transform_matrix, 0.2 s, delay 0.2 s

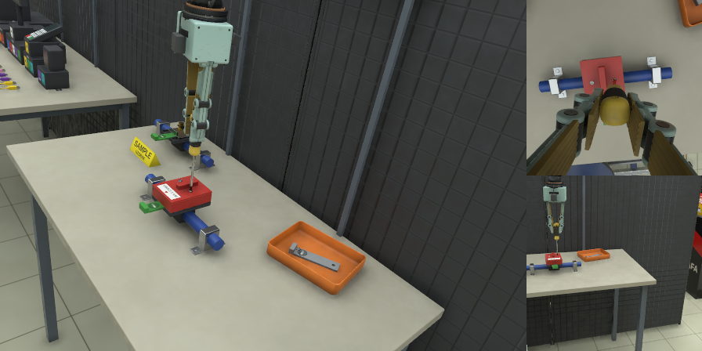R 930 -213 268, 0 0 -100, -12 -99 0, 32. Base. Camera 526 -1027 651, 54 70 -47, 83 -53 16
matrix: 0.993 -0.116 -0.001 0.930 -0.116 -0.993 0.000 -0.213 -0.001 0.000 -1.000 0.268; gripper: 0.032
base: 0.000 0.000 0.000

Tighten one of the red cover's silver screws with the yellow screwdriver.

matrix: 0.702 -0.712 -0.001 0.931 -0.712 -0.702 0.003 -0.211 -0.002 -0.001 -1.000 0.266; gripper: 0.023
